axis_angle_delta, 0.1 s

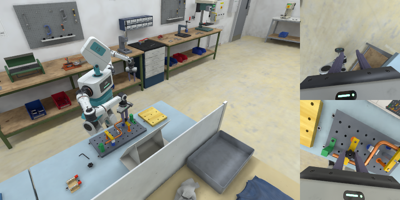R 406 -176 122, 0 0 -100, -25 -97 0, 35. L 201 470 183, 0 0 -100, 98 17 0, 50. Base. Camera 1021 -1233 1147, -27 78 -56, 95 32 -2

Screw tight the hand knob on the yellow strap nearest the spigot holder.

right position: 0.2 0.0 0.0; rotation: 0.00 0.00 -1.00 29.0; gripper: 2.5
left position: 0.0 0.0 0.0
base: 0.0 0.0 0.0
